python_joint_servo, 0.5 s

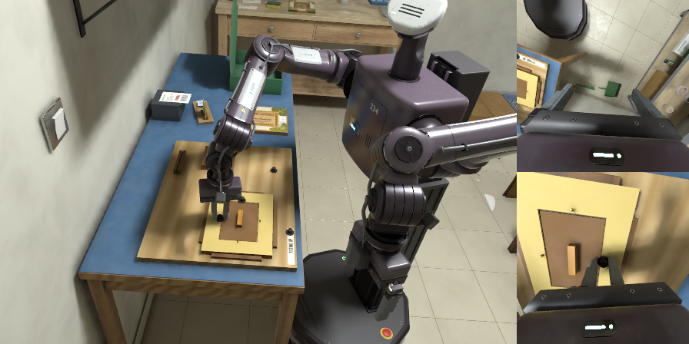R joints 106 0 -118 71 -69 23 -103, 536 13 51, 0 -1 -100, 99 -11 0, 20. L joints 8 137 -7 110 -75 44 110, 362 454 259, 0 0 -100, 0 100 0, 110. Torso joints 665. Base. Camera 711 820 874, -25 -74 -63, -96 28 6
right.servo_j([1.843, 0.007, -2.054, 1.237, -1.202, 0.409, -1.790])
right.gripper.move(0.020)
left.servo_j([0.146, 2.391, -0.124, 1.919, -1.301, 0.776, 1.913])
left.gripper.move(0.110)
torso.move(0.665)
base.move(0.000, 0.000, 0.000)

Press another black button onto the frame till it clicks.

right.servo_j([1.933, 0.248, -1.987, 1.627, -1.229, 0.321, -1.445])
left.servo_j([0.149, 2.389, -0.126, 1.921, -1.301, 0.775, 1.914])
